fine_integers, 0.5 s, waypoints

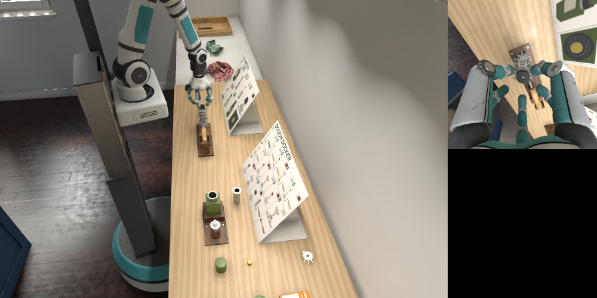R 369 128 184, 0 0 -100, 3 -100 0, 56, tips 0 -36 147, 34 -11 146, 21 29 146, -21 29 146, -34 -11 146. Base. Camera 41 -1176 1059, 24 70 -67, 94 -34 -2
36890,12792,18350,-31412,-393,-52,5578,0,-3612,14662,3410,-1093,14629,2110,2878,14614,-2116,2896,14637,-3402,-1055,14649,0,0,0

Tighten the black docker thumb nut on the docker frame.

36762,12770,28045,-31419,-392,-23,6514,0,-4003,14660,3829,-1207,14628,2377,3299,14613,-2339,3229,14636,-3868,-1209,14653,-5,4,1
